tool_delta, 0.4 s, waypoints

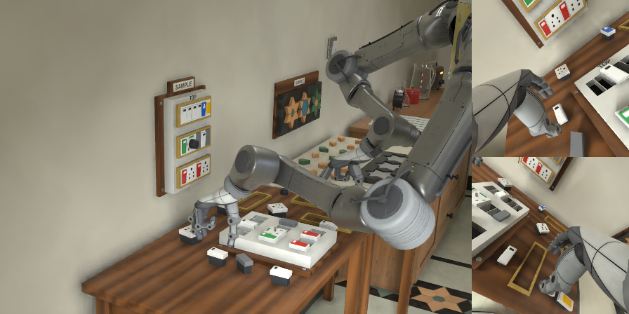R 303 560 1499, -3 100 1, -86 -3 51, 68, tips 12 9 134, 25 93 135, 7 93 136, -11 43 71. L -33 578 1246, 0 100 0, 85 0 -52, 68, tips 12 -9 134, 25 -93 135, 7 -93 135, -11 -43 71. Camera 647, 1 29 96, 100 -2 0

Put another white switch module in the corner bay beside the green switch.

R448491501503500500501t500500500i500500500m500499500r500500499 L501502488500500501499t500499500i500500500m500500500r500500499
